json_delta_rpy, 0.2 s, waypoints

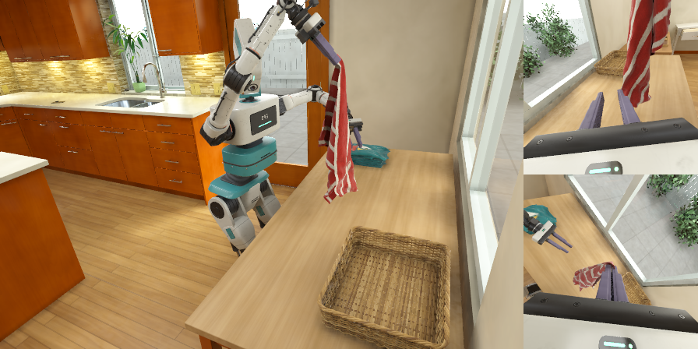R 516 -44 1424, 56 31 -77, 75 -57 32, 2. L 512 196 1025, 57 -73 -38, -78 -62 0, 33. Base. Camera 1033 -1164 1558, -57 71 -42, 80 59 -8

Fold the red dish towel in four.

{"right": {"position": {"x": -1.9, "y": -0.5, "z": 2.0}, "rotation": {"roll": 4.9, "pitch": 2.7, "yaw": -5.3}, "grip": 0.00}, "left": {"position": {"x": -0.1, "y": 0.0, "z": 0.0}}, "base": {"forward": 0.2, "left": 0.0, "turn_left": 0.0}}
